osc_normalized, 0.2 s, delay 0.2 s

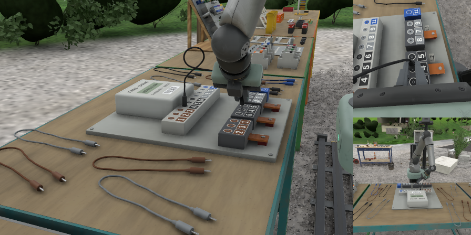R 372 9 885, 0 -70 -72, -100 0 0, 12. Base. Camera 205 916 1170, 33 -88 -35, -94 -35 -1

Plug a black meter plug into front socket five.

[0.000, -0.004, -0.052, 0.000, 0.000, 0.000, 1.00, 0.000, 0.000, 0.000]
